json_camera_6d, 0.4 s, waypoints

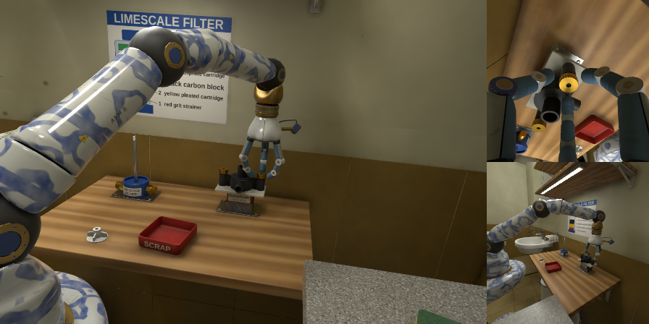R 48 25 869, -7 95 31, -17 30 -94, 38, tips 0 -27 147, 24 13 146, -24 13 146. Base. Camera 414, 7 -95 -32
{"arm": {"position": [0.048, 0.025, 0.869], "rotation": [0.984, 0.114, -0.137, -0.165, 0.297, -0.940], "gripper": 0.038, "thumb": [0.000, -0.027, 0.147], "index": [0.024, 0.013, 0.146], "middle": [-0.024, 0.013, 0.146]}, "base": [0.000, 0.000, 0.000]}

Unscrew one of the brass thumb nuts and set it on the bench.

{"arm": {"position": [0.048, 0.025, 0.868], "rotation": [0.986, 0.112, -0.121, -0.149, 0.292, -0.945], "gripper": 0.018, "thumb": [0.000, -0.015, 0.147], "index": [0.014, 0.008, 0.146], "middle": [-0.014, 0.008, 0.146]}, "base": [0.001, 0.000, 0.000]}
